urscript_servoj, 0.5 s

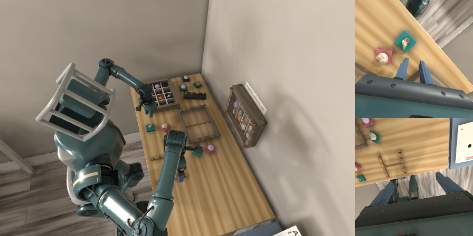R joints 131 53 -102 116 -59 98 -118, 358 -213 321, 0 0 -100, 0 -100 0, 110. L joints 67 76 -77 132 -100 87 -94, 323 291 88, 0 0 -100, -51 86 0, 28. Torso joints 353. Base. Camera 242 -619 1180, 17 60 -78, 96 -28 0
servoj([2.2817, 0.9331, -1.7855, 2.0241, -1.0380, 1.7164, -2.0572]) # right
rq_move(0) # right
servoj([1.1777, 1.3329, -1.3498, 2.3032, -1.7456, 1.5146, -1.6469]) # left
rq_move(189) # left
set_torso([0.353])
set_base([0.000, 0.000, 0.0000])

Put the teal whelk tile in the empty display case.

servoj([1.1658, 1.1896, -1.3703, 2.3553, -1.8001, 1.5524, -1.9066]) # left
